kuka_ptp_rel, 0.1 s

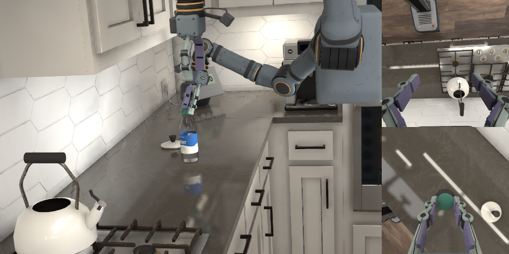R joints 36 34 79 49 -100 133, 605 -368 199, 29 29 -91, 72 -70 0, 34. L joints 5 143 111 144 -77 10, 405 335 444, 2 -3 -100, 4 100 -3, 106. Torso joints 873. Camera 90 1671 678, 23 -94 -25, -97 -22 -8

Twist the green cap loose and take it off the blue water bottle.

R: PTP_REL {A1 0.76, A2 -1.38, A3 0.64, A4 -1.35, A5 -0.81, A6 1.33}
R: GRIP(19.9)
L: PTP_REL {A1 0.92, A2 -5.59, A3 1.18, A4 -2.82, A5 1.42, A6 -2.60}
